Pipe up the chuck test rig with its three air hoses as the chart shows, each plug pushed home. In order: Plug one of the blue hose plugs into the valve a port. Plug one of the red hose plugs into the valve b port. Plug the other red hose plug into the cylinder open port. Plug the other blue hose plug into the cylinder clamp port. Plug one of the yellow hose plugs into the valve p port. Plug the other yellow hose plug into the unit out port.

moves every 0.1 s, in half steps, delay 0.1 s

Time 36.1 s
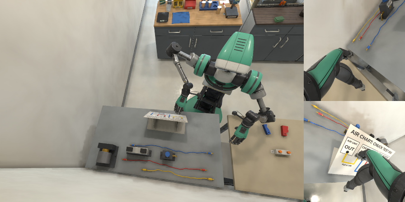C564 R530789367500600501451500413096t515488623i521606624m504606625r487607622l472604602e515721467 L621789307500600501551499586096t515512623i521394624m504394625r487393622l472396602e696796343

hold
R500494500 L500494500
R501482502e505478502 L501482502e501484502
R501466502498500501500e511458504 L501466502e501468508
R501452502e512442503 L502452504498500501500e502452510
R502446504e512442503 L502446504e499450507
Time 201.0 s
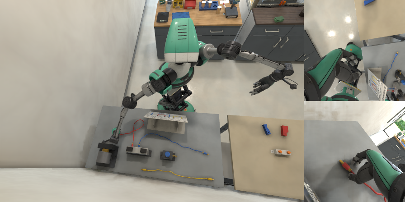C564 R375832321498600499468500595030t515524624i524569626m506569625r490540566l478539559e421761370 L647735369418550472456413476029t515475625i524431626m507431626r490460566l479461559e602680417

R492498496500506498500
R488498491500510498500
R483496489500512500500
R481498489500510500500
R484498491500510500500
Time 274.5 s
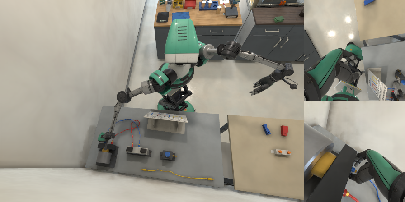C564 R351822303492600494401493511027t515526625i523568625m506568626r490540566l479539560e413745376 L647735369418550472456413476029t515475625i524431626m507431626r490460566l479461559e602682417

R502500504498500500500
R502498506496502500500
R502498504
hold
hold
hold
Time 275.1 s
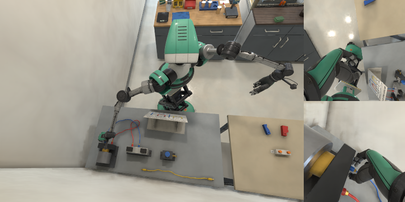C564 R351822304492599493401493512027t515526625i523568625m506568626r490540566l479539560e412745378 L647735369418550472456413476029t515475625i524431626m507431626r490460566l479461559e602682417

Rt500505500i500496501m500494500
hold
Rt500505500i500495500m500494500
Rt500505500i500493500m500494500
Rt500505500i500493500m500494500
Rt500505500i500494500m500494500
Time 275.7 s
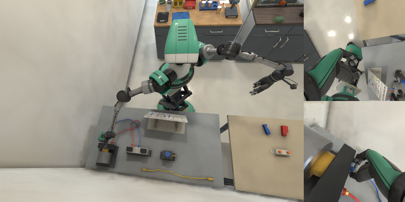C564 R351822304492599493401493512015t515531625i523562626m506561626r490540566l479539560e412745378 L647735369418550472456413476029t515475625i524431626m507431626r490460566l479461559e602682417

Rt500508498i499494498m500496498
Rt502525489i498487494m499489493r500500498l500500498
Rt505540478i496480490m499482488r500500497l501500497
Rt506543475i496477489m499480488
Ri496476489m500480489r500500497l501501497
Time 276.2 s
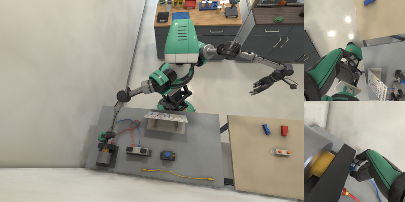C564 R351822304492599493401493512009t515535624i523559626m505557625r490540564l479539558e412745378 L647735369418550472456413476029t515475625i524431626m507431626r490460566l479461559e602682417

Rr500500497
Rl500500498
Rt507542476i497475489m500479489r500500497l500500498
hold
Rm500478488r500501497l500501498
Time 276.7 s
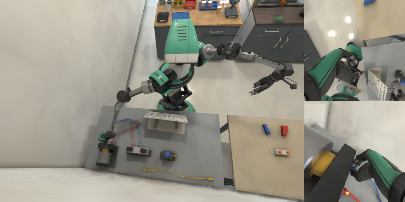C564 R351822304492599493401493512008t515535624i523559626m505557625r490540560l479540555e412745378 L647735369418550472456413476029t515475625i524431626m507431626r490460566l479461559e602682417

Rt505538481i495478491m499481490l500501498
Rt505539480r500501498l500501498
R502500498t505538481m499481490l500501498
R502500492t504537482r499501499
R502500490t505542478i501477489m498481489
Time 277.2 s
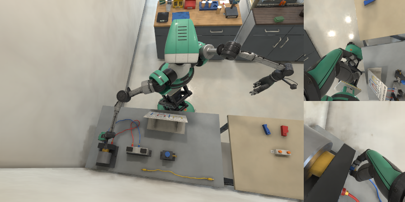C564 R351822304492599493401493512008t516534624i518558626m507556625r490541557l478541552e412745378 L647735369418550472456413476029t515475625i524431626m507431626r490460566l479461559e602682417

R502500490t506545474i502475488m499479488r499502499
hold
R504500490t506546474
Ri496475488m498478487
hold
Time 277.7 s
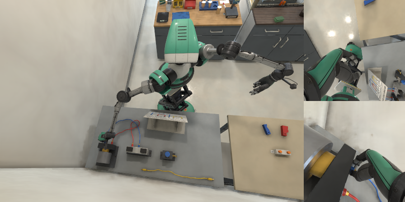C564 R351822304492599493401493513008t516534625i523558626m507556625r490543556l478542551e413745377 L647735369418550472456413476029t515475625i524431626m507431626r490460566l479461559e602682417

hold
R503500486
R505498484
R507498480
R507500478
hold
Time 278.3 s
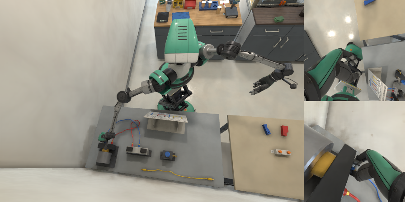C564 R351822303492599494401493513008t516534624i523558626m506556625r490543556l478542551e413745376 L647734369418549471456413476029t515475625i524431626m507431626r490460566l479461559e602682417

hold
hold
hold
R505498482
R505498480
R505498480
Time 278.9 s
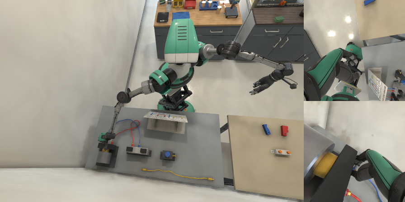C564 R351822302492599494401493513008t516535624i523558626m506556625r490543556l478542551e413745375 L647734369418550471456413476029t515475625i524431626m507431626r490460566l479461559e602682417

R507498478
hold
hold
R503500486
R502500492
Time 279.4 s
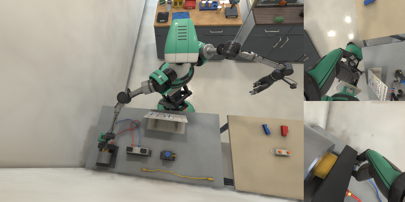C564 R351822302492599494401493513008t515535624i523558626m506556625r490543556l478542551e413745374 L647734370418549471456413476029t515475625i524431626m507431626r490460566l479461559e602682417

R500500498
R500500500
R500500502
R498500504
R498500504
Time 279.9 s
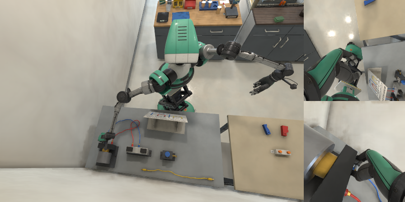C564 R351822302492599493401493512008t516534625i523558626m506556625r490543556l478542551e413745376 L647735369418550471456413475029t515475625i524431626m507431626r490460566l479461559e602682417

Rt504540480i496477490m499481490
Rt503535484i497480492m499484492
hold
Rt502537483i494480491m499483491
R500500502t501527489i497487494m499490494r500499502l500499501
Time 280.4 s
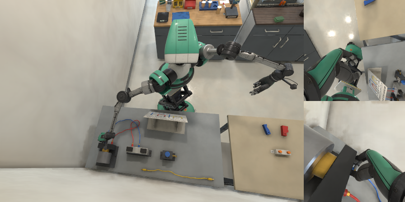C564 R351822303492599493401493512008t517533625i524558626m507555625r490543556l478542551e413745376 L647735369418550471456413475029t515475625i524431626m507431626r490460566l479461559e602682417

R500500500t499507496i501501498m500503498r500499504l501499503
Rt499493500i503511500m501513500r501497507l501497506
Rt499490499i501511499m500514500r500498508l501498507
Rt499489500i501510500m500513501
Rt499494500i500504499m500505500r500501503
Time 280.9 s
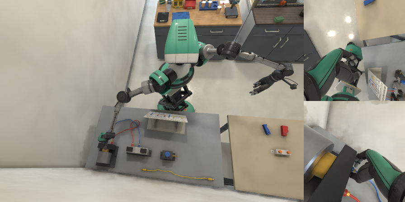C564 R351822303492599493401493512026t515527624i523568625m506568625r490540564l479539558e413745376 L647735369418550472456413476029t515475625i524431626m507431626r490460566l479461559e602682417

R500496500t500499500i500501500m500500501r500500501l500500501
R502492502i500499500m500498500r500500501
R502486504
R500478506
R500472508
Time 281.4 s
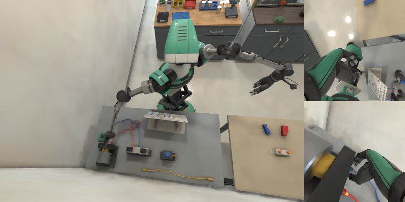C564 R351820303492599493401493512030t515524624i524569625m506569625r490540566l479539559e412744377 L647735369418550472456413476029t515475625i524431626m507431626r490460566l479461559e602682417

R500468510
R501466512
R502466510
R500474508
R500482504
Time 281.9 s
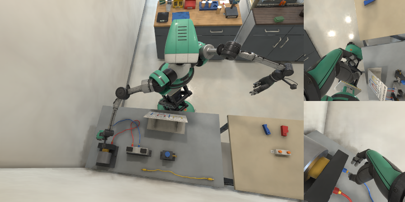C564 R351813306492599493401493512030t515524624i524569625m506569625r490540566l479539559e411741383 L647735369418550472456413476029t515475625i524431626m507431626r490460566l479461559e602682417

hold
hold
hold
R518480493504498496500
R537460486508498490500
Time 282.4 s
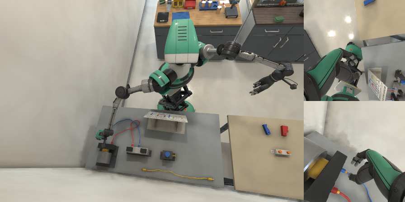C564 R352810306492599493401493512030t515524624i524569625m506569625r490540566l479539559e411740384 L647735369418550472456413476029t515475625i524431626m507431626r490460566l479461559e602682417

R555444479509496488500
R565436475509494486500
R573432473509492486500e500488492
R577434474505490486500e500496496
R581436478501488488500
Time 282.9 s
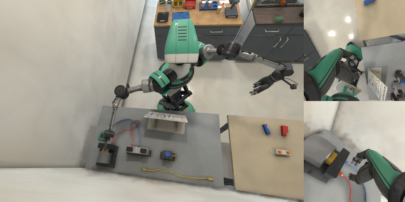C564 R368795301504600500400504507030t515524624i524569625m506569625r490540566l479539559e410736383 L647735369418550472456413476029t515475625i524431626m507431626r490460566l479461559e602682417

R583436482497486488500
R585440484493484488500
R588442488487482489500
R592444490486482491500
R592446490484480491500
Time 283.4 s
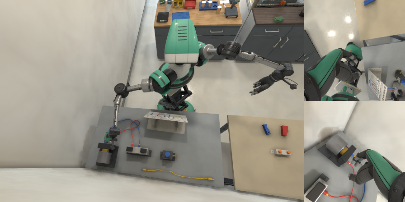C564 R391779296513599495401513492030t515524624i524569625m506569625r490540566l479539559e410735386 L647735369418550472456413476029t515475625i524431626m507431626r490460566l479461559e602681417

R592450492479480489500
R594450494477480487500e501520522
R594450496477480487500e503522514
R592452496477480487500e503522512
R590454494477480485500e504522504
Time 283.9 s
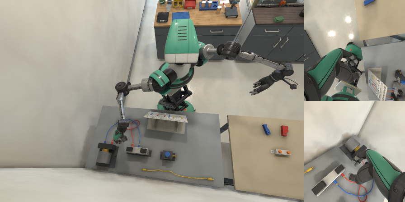C564 R413766294522596482405517474030t515524624i524569625m506569625r490540566l479539559e410739391 L647735369418550472456413476029t515475625i524431626m507431626r490460566l479461559e602682417

R586458494479482485500e504524500
R572464497483484487500
R554474500488488491500
R530484499492492492500
hold
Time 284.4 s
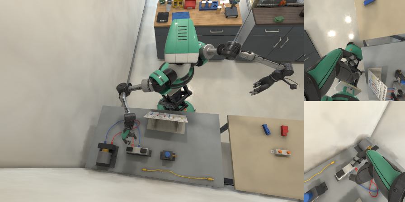C564 R434756293536588470413521456030t515524624i524569625m506569625r490540566l479539559e411743392 L647735369418550472456413476029t515475625i524431626m507431626r490460566l479461559e602681417

R500500500
hold
B501501501
B506507509
B514518524
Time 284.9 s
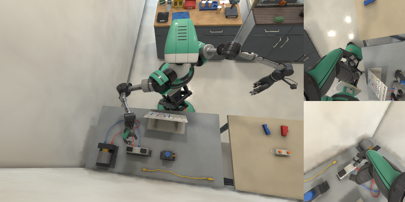C564 R435756292538588470413522455030t515524624i524569625m506569625r490540566l479539559e411744392 L648734369418550471456414475029t515475625i524431626m507431626r490460566l479461559e602681417

B523529539
B529538549
B533543555
B532543555
B528537548
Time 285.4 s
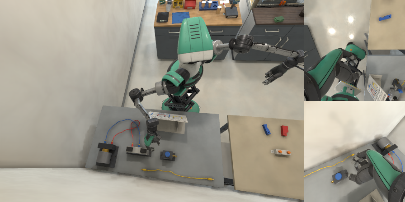C564 R482756281542588476422521441030t515524624i524569625m506569625r490540566l479539559e437744377 L680735391424549458461413469029t515475625i524431626m507431626r490460566l479461559e623681430

B521528536
B512515520
hold
hold
hold
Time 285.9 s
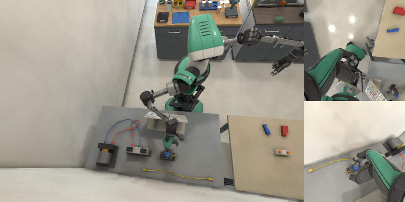C564 R507755279543588480427521435030t515524624i524569625m506569625r490540566l479539559e459744369 L694735406427549452464413466029t515475625i524431626m507431626r490460566l479461559e637681442

hold
hold
hold
hold
hold
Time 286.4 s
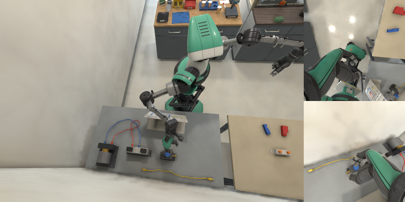C564 R507755279544588480427521435030t515524624i524569625m506569625r490540566l479539559e459744369 L694735406428549452464413465029t515475625i524431626m507431626r490460566l479461559e637681442

hold
hold
E497500
E479500
E452500
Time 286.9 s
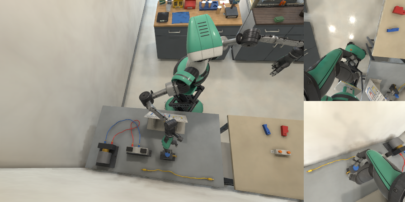C564 R506756279544588480427522435030t515524624i524569625m506569625r490540566l479539559e459744369 L694735406428550452464413465029t515475625i524431626m507431626r490460566l479461559e637681441

E426500
E418500
E434500
hold
hold
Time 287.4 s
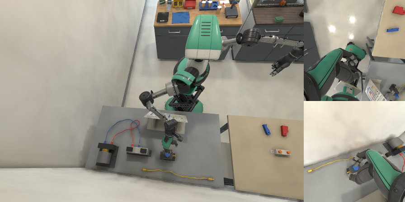C564 R506756279544588480427522435030t515524624i524569625m506569625r490540566l479539559e459744369 L694735406428550452464413465029t515475625i524431626m507431626r490460566l479461559e637681441

hold
hold
hold
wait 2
R520510486503492504500 L487508484500506502500
R540522473505486505500 L471516465501514504500
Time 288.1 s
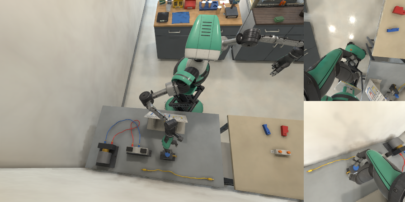C564 R507756279544588480427521435030t515524624i524569625m506569625r490540566l479539559e459744369 L693735406427549452464413466029t515475625i524431626m507431626r490460566l479461559e637681441

R557534457508480509500 L458524449501518504500
R568540449510476510500 L455526441501520504500
R574544448510472512500e533480423 L453528439501522506500
R576546450508472513500 L453526441501522506500
R578546449506474513500 L453526443501522506500
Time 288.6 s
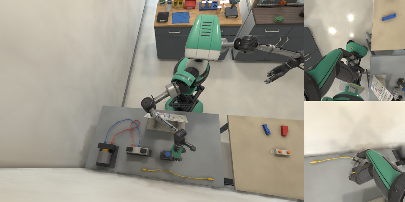C564 R523766268538592497441522422030t515524624i524569625m506569625r490540566l479539559e464738354 L682741392418546467462412471029t515475625i524431626m507431626r490460566l479461559e633686432

R576548450504474513500 L454526445501522506500
R574550450502474514500 L453528443501522506500
R572554450500476514500 L456526445501520504500
R573556452500476514500 L461522450501518504500
R571558455498478513500 L469516463501514504500
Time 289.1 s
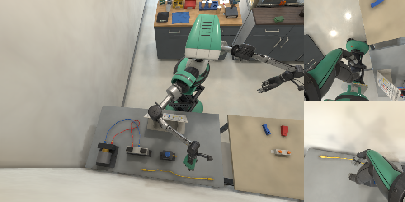C564 R542780255525596509458519411030t515524624i524569625m506569625r490540566l479539559e477732335 L669748378411543484461411478029t515475625i524431626m507431626r490460566l479461559e629694423

R570560457496478513500 L482510479498508502500
R568562457494480513500
R566564460492482514500 L500500502500500500500
R564566460490482512500
R562570460490482512500
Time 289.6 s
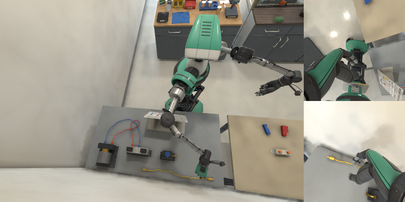C564 R560796244512599510473513404030t515524624i524569625m506569625r490540566l479539559e497730321 L666750374410542489461410480029t515475625i524431626m507431626r490460566l479461559e628697420

R560570461490484510500e586510472
R557566465488486510500
R551554468487488508500
R540546476491490508500
R529534483493492505500
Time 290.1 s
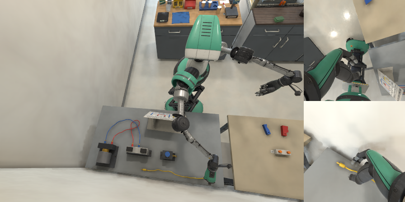C564 R574814234501600503486503401030t515524624i524569625m506569625r490540566l479539559e518734315 L666750374410542489461410480029t515475625i524431626m507431626r490460566l479461559e628697420

R514518489
R503506495
hold
hold
hold
hold
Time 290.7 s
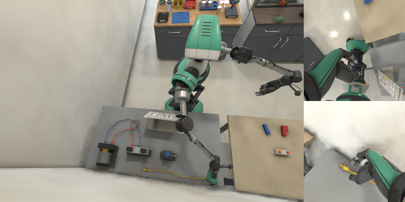C564 R577817232500600500488500401030t515524624i524569625m506569625r490540566l479539559e525736314 L666750374410542489461410480029t515475625i524431626m507431626r490460566l479461559e628697420

hold
R500498502
L500498502
R500498500
hold
L500500500
R500504500
R499510496
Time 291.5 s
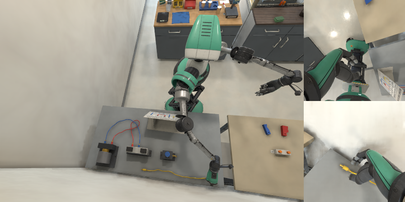C564 R577817232500600500488500401030t515524624i524569625m506569625r490540566l479539559e525736314 L666750375410542489461410480029t515475625i524431626m507431626r490460566l479461559e629697420

R499522492
R500534488
R500542486
R500540488498500498500
R501536492
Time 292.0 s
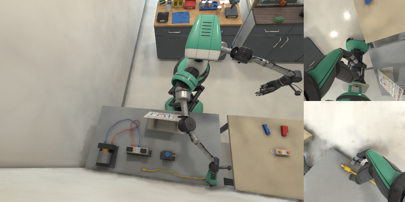C564 R577824230500600501488501401030t515524624i524569625m506569625r490540566l479539559e530741315 L666750375410542489461410480029t515475625i524431626m507431626r490460566l479461559e629697420

R499530496
R500524498
R500518498
R500512500
R500506500
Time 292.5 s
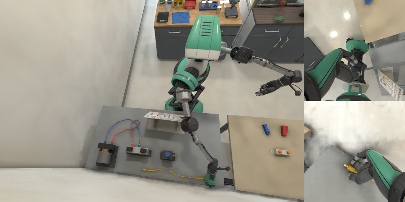C564 R577832228501600500488500401030t515524624i524569625m506569625r490540566l479539559e535746316 L666750374410542489461410480029t515475625i524431626m507431626r490460566l479461559e629697420

R500502500
R500502500
hold
hold
hold
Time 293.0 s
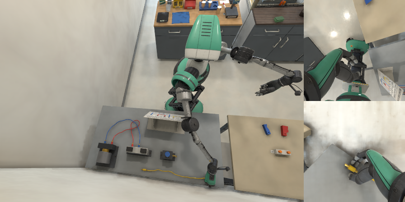C564 R577833228501600500488500401030t515525624i524569625m506569625r490540566l479539559e536747317 L666750375410542489461410480029t515475625i524431626m507431626r490460566l479461559e629697420

hold
hold
Rt500500501
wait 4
Rt500506500i500495500m500495500
R500500500
Rt500507499i500495500m500495500
R498502500t500507499i500495500m500495500
Ri500495500m500495500
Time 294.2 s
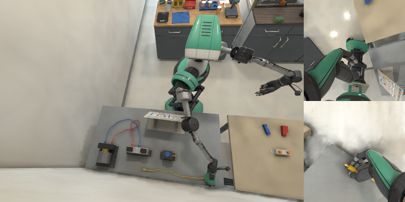C564 R577833228501600500488500401018t515531625i524564625m506564625r490540566l479539559e536747317 L666750375410542489461410480029t515475625i524431626m507431626r490460566l479461559e629697420

Rt500504500i500495500m500495500
Rt500499500m500499500
Rt500504499i499498499m500498499r500500499
R500500500t500508497i499497498m500497498r500500497l500501498
R500496500t501512496i499496498m500495497l501500497
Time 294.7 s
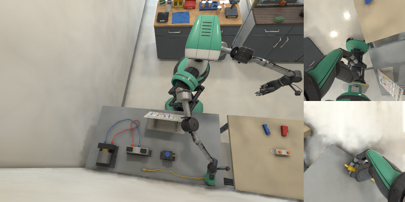C564 R577833229501600500488500401013t515532625i524560625m506561625r490540566l479539559e536747317 L666750375410542489461410480029t515475625i524431626m507431626r490460566l479461559e629697420

R500490500r500500497l501501497
R500484500i499495499r500500497l501501497
R500478502r500500497
R502470502500500498500r500500497l500500498
R502464502501498496500r500501497l500500498
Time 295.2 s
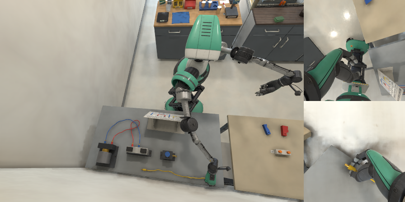C564 R577830229501600499488500401012t515534624i523560625m507560625r490540561l479540555e534745316 L666750374410542489461410480029t515475625i524431626m507431626r490460566l479461559e629697420

R505460503501498496500e479472494
R505460503499500496500r500501497l500501498
R505462503499500494500
R503470504
R502480502r500501499l500501499
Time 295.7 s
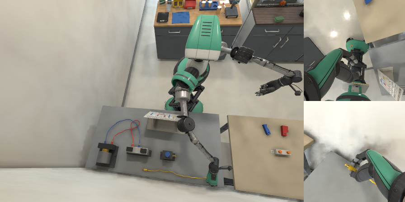C564 R578820229505600499489500401012t515534624i523560625m507560625r490541557l478541552e528739315 L666750374410542489461410480029t515475625i524431626m507431626r490460566l479461559e629697420

R502490502
hold
Rr499501499
hold
R500496500500500498500t501513496i499494498m499494498
R507476503499502496500t502520492i499490496m499490496
